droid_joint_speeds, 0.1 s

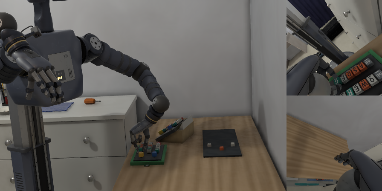R joints 36 100 -15 117 -88 72 -155, 436 -427 442, 0 0 -100, 100 0 0, 96, tips 15 -12 123, 21 106 124, 4 106 125, -13 107 122, -28 104 102. L joints 25 62 -58 111 89 -89 -116, 266 282 49, 0 0 -100, 91 41 0, 5, tips 15 -32 124, 16 -60 126, 7 -44 69, -10 -41 62, -21 -40 56. Torso joints 793. Base. Camera 1296 -1282 675, -53 83 -21, 85 52 -7

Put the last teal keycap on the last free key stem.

[-0.01, -0.01, 0.01, 0.00, -0.01, 0.01, 0.00, 0.00, 0.000, 0.000, 0.000, 0.000, 0.000, 0.000, 0.000, 0.000, 0.000, 0.000, 0.000, 0.000, 0.000, 0.000, 0.000, 0.00, -0.04, -0.01, -0.05, -0.02, 0.01, -0.02, 1.00, 0.000, 0.000, 0.000, 0.000, 0.000, 0.000, 0.000, 0.000, 0.000, 0.000, 0.000, 0.000, 0.000, 0.000, 0.000, 0.000, 0.000, 0.000, 0.00]
